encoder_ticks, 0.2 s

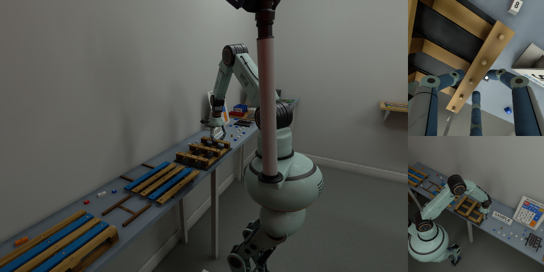R joints 33 39 102 11 35 48, 409 -262 855, 0 5 -100, 2 -100 -5, 49, tips 0 -33 147, 28 17 146, -27 16 146. Torso joints 291. Base. Camera -295 964 1433, 51 -78 -37, -84 -54 -2
2419,2494,3212,2172,2443,2589,49,0,-33,147,28,17,146,-27,16,146,291,0,0,2048

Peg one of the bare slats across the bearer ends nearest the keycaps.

2419,2479,3217,2169,2453,2591,51,0,-33,147,29,17,146,-29,16,146,291,0,0,2048
